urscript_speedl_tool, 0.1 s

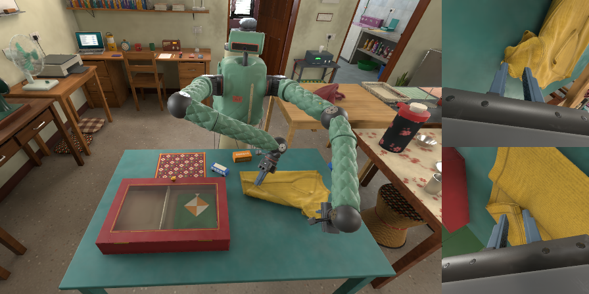R 208 786 692, -44 77 -47, 51 64 57, 26. L 445 782 504, 5 83 56, 7 -57 82, 26. Base. Camera 813, 2 63 78, 100 -3 0

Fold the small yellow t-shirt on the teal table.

speedl(in_tool([0.000, 0.000, 0.000, 0.00, 0.00, 0.00]), a=5) # right
rq_move(195) # right
speedl(in_tool([-0.001, -0.002, 0.003, 0.00, 0.00, 0.00]), a=5) # left
rq_move(195) # left
set_base([0.000, 0.000, 0.00])
